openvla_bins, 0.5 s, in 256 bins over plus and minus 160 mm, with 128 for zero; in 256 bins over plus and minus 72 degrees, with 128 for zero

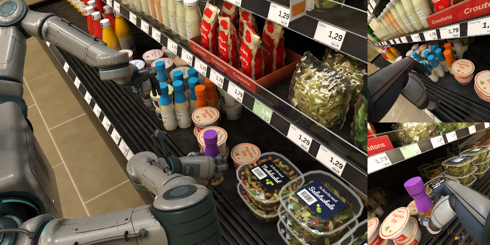R 81 97 992, 39 -10 91, 92 13 -38, 39, tips 16 19 122, 21 71 123, 4 74 123, -12 68 119, -27 69 108. L -88 -70 1076, 30 74 60, -11 65 -75, 58, tips 15 -11 122, 24 -84 123, 7 -84 123, -8 -32 78, -18 -32 70. Camera 1151, -14 -76 -64

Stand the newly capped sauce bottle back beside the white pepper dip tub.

170 91 131 128 128 128 66 128 128 128 128 128 128 128 128 128 128 128 128 128 128 128 128 128 128 128 128 128 160 128 128 128 128 128 128 128 128 128 128 128 128 128 128 128
